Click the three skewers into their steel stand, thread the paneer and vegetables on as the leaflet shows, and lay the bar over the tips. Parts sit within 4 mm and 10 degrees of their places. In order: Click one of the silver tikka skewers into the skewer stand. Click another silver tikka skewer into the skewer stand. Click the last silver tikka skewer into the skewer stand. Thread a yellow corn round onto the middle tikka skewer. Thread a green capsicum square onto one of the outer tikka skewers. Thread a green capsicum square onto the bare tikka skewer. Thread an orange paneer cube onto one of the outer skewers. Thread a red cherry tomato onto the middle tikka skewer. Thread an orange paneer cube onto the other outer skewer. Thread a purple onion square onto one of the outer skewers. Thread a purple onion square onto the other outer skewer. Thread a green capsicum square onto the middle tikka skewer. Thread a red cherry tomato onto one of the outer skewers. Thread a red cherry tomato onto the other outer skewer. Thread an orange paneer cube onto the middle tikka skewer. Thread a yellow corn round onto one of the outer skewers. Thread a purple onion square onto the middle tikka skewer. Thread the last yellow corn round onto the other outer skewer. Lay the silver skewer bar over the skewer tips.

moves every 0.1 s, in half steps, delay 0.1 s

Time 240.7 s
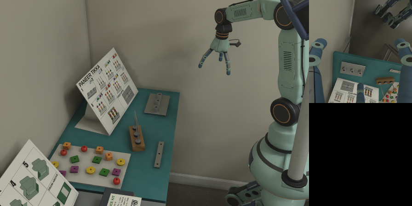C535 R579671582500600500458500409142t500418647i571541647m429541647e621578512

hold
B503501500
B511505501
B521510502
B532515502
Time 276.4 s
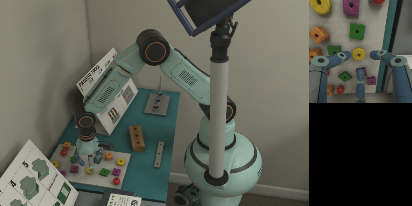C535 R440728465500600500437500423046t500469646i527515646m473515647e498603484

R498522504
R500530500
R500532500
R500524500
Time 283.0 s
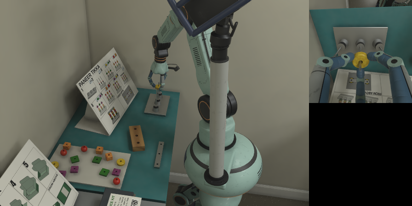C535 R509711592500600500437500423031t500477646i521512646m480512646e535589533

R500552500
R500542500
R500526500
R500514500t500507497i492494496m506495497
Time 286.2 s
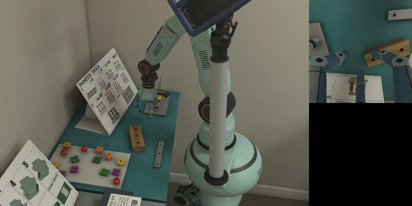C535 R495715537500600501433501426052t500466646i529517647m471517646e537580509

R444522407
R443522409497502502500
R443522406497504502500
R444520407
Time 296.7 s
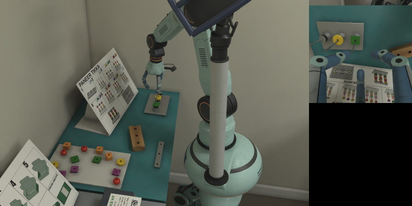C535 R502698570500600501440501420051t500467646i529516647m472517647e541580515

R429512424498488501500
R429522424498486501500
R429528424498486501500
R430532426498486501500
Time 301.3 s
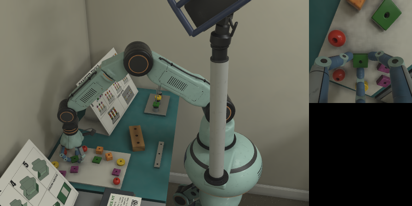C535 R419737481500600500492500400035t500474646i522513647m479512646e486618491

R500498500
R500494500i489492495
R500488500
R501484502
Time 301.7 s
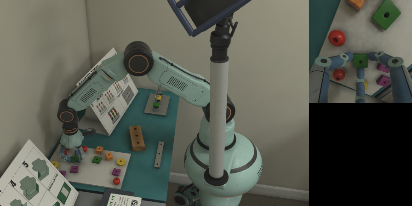C535 R419736481500600500492500400035t500474646i522513646m479512646e486618491

R509472514
R521460529500504500500
R537452552500508500500
R551452570500510500500
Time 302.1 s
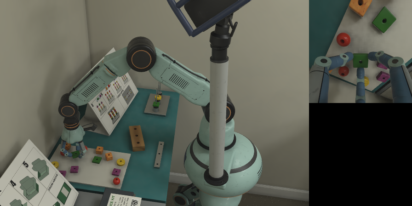C535 R421730484500600500491500400035t500474646i522513646m479512646e489613492

R559458579500510500500
R561462582502512499500
R562464584502512499500
R562468584501512497500
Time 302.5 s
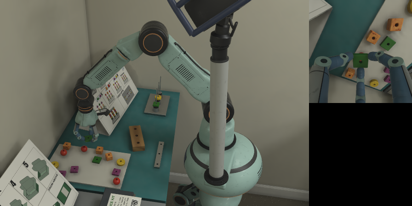C535 R434721501499600500482500402035t500474646i522513646m479512646e500601500

R562470584499512498500
R562472584502512499500
R563472585502512499500
R562474584501512497500
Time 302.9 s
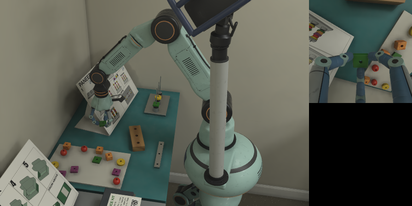C535 R447714519499600500474500404035t500474646i522513646m479512646e512592507

R560474585501512497500
R561476587502512499500i490491495
R563476585502512499500
R563476585502512499500
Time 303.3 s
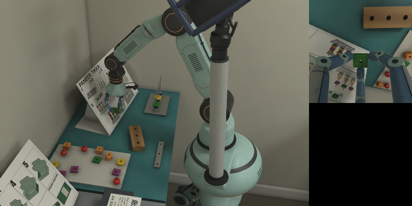C535 R461708538500600499465499406035t500474646i522513646m479512646e522587512

R563478585502512499500
R563480588502512499500
R561482587501512497500
R561482587502512499500
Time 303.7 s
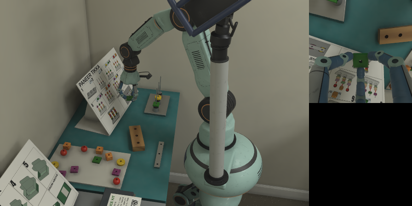C535 R476703557499600500456499410035t500474646i523512646m480512646e529585516

R563482585502512499500
R564482587502512499500
R563484588502512499500
R563488588501512497500m508494497
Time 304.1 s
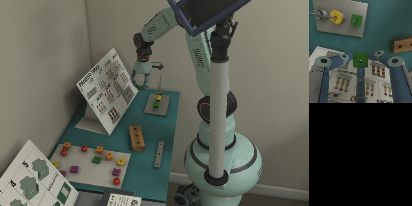C535 R490699576499600500448499415035t500474646i523512646m480512646e534584521

R563490588501510497500
R563492588502510499500
R560496580502512499500
R551500570502510499500t500504499i494499498m506497497
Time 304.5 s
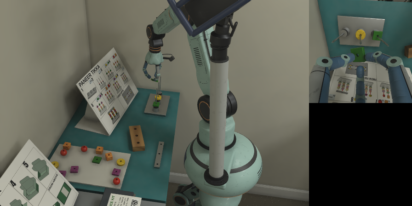C535 R504697595500600499441499419020t500481644i516507643m485508644e537587530

R536504550502506499500t500497503i503504504m499502503
R523508533502504499500t500497504i503504505m498502504
R510506515t500499503i502502504m498501504
R503502505t500503501i498499501m502499501
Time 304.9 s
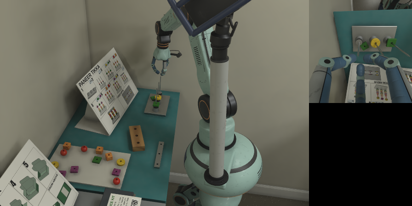C535 R512697607500600500437500423019t500481646i515508645m487508646e538590537

Rt500505500i496498500m504497500
Rt500505500i496498500m505497500
Rt500505500i496498500m505497500
Rt500505500i496498500m505497500
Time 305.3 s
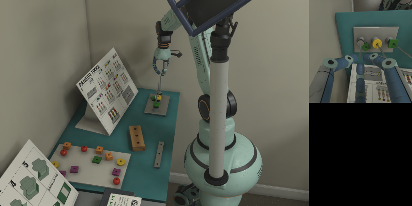C535 R513698608500600500436500423012t500485647i512507646m489506647e538590537

Rt500505500i496498500m505497500
Rt500505500i496498500m504498500
R500498500t500505500i496497500
R499486498t500505500i495497500
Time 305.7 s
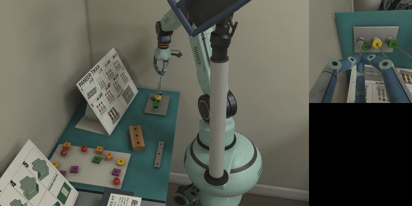C535 R513698608500600500436500423002t500491647i508505647m494503648e538590537

R499472498500502500500t500504498i495497497m507496496
R498454489500510500500t500508495i490494494m511493493
R496438479500520500500t500509495i489494493m512493493
R491434463500530500500t500499499i499499498m502499497
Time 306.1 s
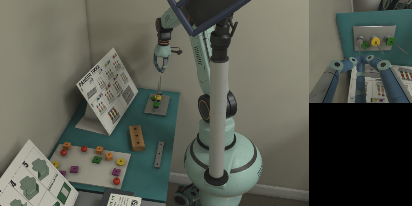C535 R512692607500600500434500425000t500493647i507504647m494504648e539588534

R486440447498536501500t500477502i519511501m481511501
R478452438498536501500t500466501i528517501m470517500
R471466438497534499500t500466500i532519500m466519500
R466492453497532499500t500478498i522513499
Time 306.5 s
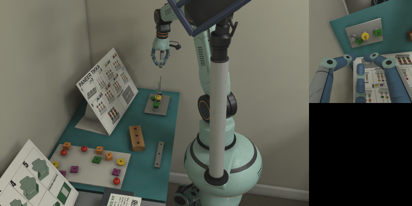C535 R509678596500600501417500444032t500473649i520511648m481511648e542582522

R462518474500528500500
R462544500500530500500i505503499m495503499
R466562521498534501500
R472570534498536501500
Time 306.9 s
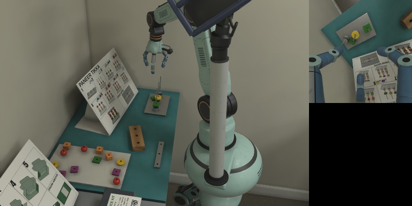C535 R501681590501600501406501465080t500452647i541524647m459524647e540582521

R478570540501536502500
R483572541501536502500
R487572539501538502500
R488574538501538502500
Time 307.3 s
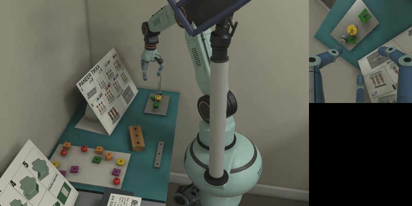C535 R496697598500600500400500492082t500451647i542524646m458524647e533589533

R491576534500536500500
R492578529500536500500
R495580522501536502500
R498572515501532502500
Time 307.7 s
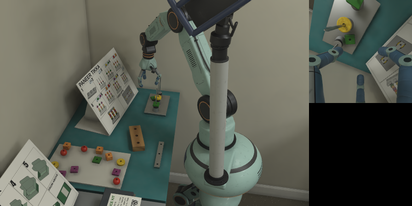C535 R494714606501600499402501521082t500451647i542524646m458524647e527599544

R498558508501526502500
R499538503503518501500
R500520500502510499500
R500510500500504500500
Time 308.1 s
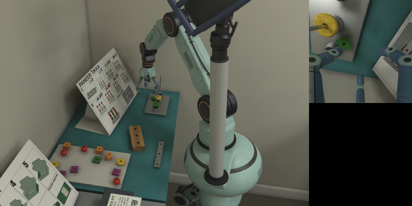C535 R493727608500600500408500540082t500451647i542524646m458524647e524606550

hold
hold
hold
R500510500
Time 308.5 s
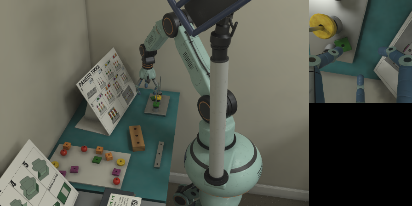C535 R494728608500600500409500542082t500451647i542524646m458524647e524606551

R500520500
R498520501
R500518500
R500514500
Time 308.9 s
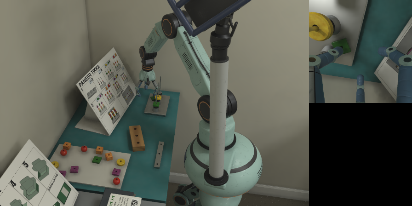C535 R493732608500600500409500542082t500451647i542524646m458524647e523608552

R500510500
R497506499
R494502499
R489502497
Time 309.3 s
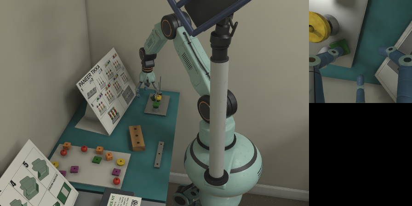C535 R493734608500600500409500542082t500451647i542524646m458524647e522609553

R483502496
R482502497
R482502497
R485502498
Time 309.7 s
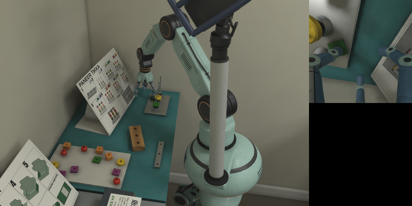C535 R490734607500600500409500542082t500451647i542524646m458524647e521610552

R488502500
R493500500
R494500499
R497494499
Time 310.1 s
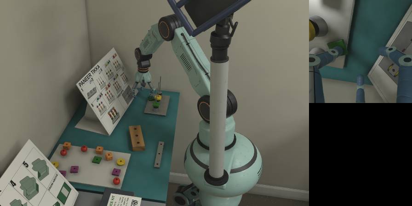C535 R488734607500600500409500542082t500450647i542524646m458524647e520611552

R498486501
R500476500
R502470499
R500480500
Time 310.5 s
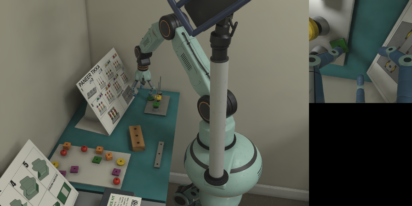C535 R487730607500600500409500542082t500451647i542524646m458524647e520609551

hold
R500500500
hold
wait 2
R504500500500498500500t500512500i490494500m510494500
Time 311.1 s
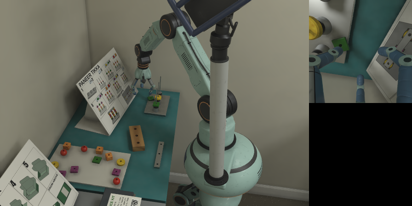C535 R487728607500600500409500542082t500451647i542524646m458524647e521608550

R508500497500496500500
R515498493500492500500t500512500i490494500m510494500
R522496491499488498500t500503499i496498499m504498499
R536494487501482497500t500507498i492495498m508495498
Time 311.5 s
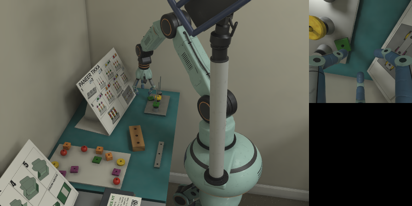C535 R489728606500600500408500539060t500463647i533519647m467519647e522607550

R547494480500476496500t500502500i498499500m502499500
R540494482498478497500t500505499i495497499m505497499
R528496487499484498500t500500501i499500501m501500501
R516498495t500498501i501501501m499501501
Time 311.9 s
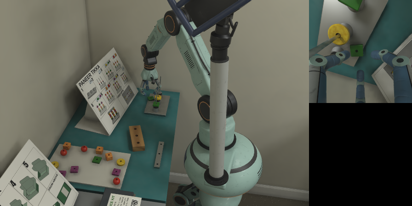C535 R498727603502600500403502524050t500467646i528516646m471516646e525603547

hold
R500500500499498498500
hold
R500500500500500500500i501500500
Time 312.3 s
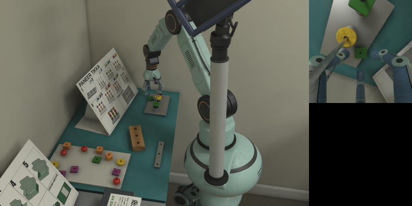C535 R500726602503600499402503520052t500466647i529517647m471517647e526602547

R500502500
R500510500501496502500
R500518500501492502500
R500524500499494503500
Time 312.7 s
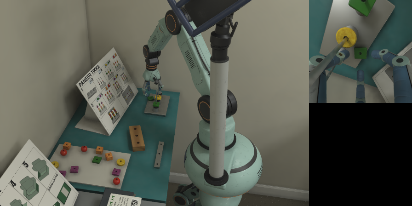C535 R500727602502600500402502519053t500466647i530517647m471517647e526602547

R500526500
R502526499
R500522500
R500516500
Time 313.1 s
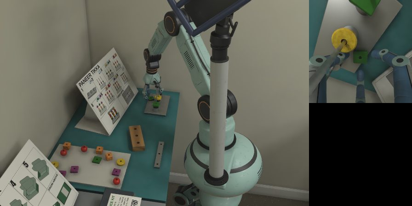C535 R500733602501600499401501516053t500466647i530517647m471517647e525605550

R499512498
hold
hold
Rt500505500i495498500m504497500
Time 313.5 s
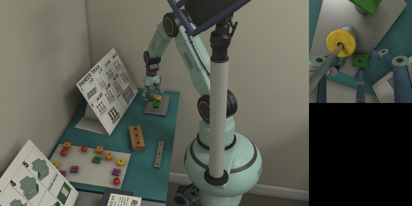C535 R500735602501600499401501516053t500466647i530517647m471517647e524606551

hold
Rt500506500i496498500m505497500
Rt500505500i496497500m505498500
Rt500505500i496497500m505498500
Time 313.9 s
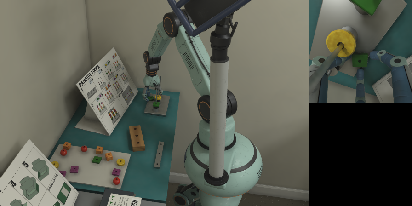C535 R500735602501600500401501516043t500471647i526515647m474514647e524606551

Rt500506500i496497500m505497500
Rt500500499i500500499m504497500
Rt500503499i497498499m502499499
Rt500506497i493495497m506497497
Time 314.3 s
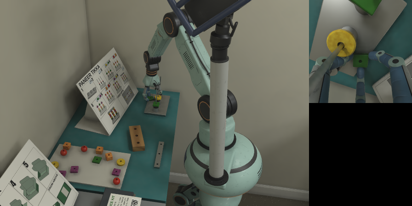C535 R500735602501600500401501516037t500474647i524514647m479513647e524606551

Rt500509497i490494496m507496496
Ri491494497
Rt500507498
R501498502
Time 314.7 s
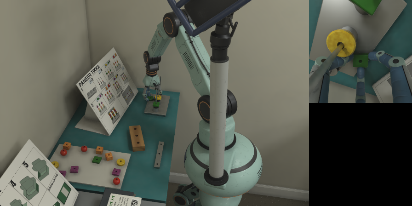C535 R500735602501600500401501516035t500475646i523514646m480512646e524606551

R501494502
R500490500
R499484498
R499466498
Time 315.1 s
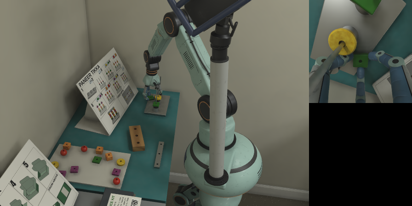C535 R500734602501600500401501516035t500475647i523514647m480512646e524605550

R500442500
R502420499
R502408499
R500418500500498500500i491493496
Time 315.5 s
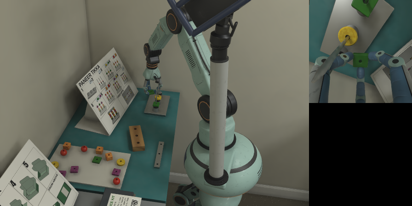C535 R500722602501600500401501516035t500475647i523514647m480512646e528599545

R501434502499496498500t500508497i490492496m508495497
R501454502499484498500i491493496m506496497
R503468501500470500500t500507498i492494497m506496498
R506476501500464500500
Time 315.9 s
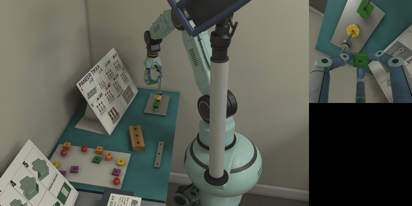C535 R500707602501600500401501510034t500475647i523513647m480512646e531593538

R507478503500464500500
R508478505500464500500t500508497i491493496m507496497
R508480505500464500500
R511482507500464500500t500509497i490493496
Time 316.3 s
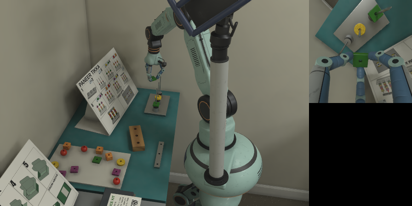C535 R501702602501600500401501483035t500475647i523513647m480512646e533591536

R514484508500464500500i489492495m508495497
R517488508502464499500
R520492509501464497500t500510496m509494496
R521496511499464498500
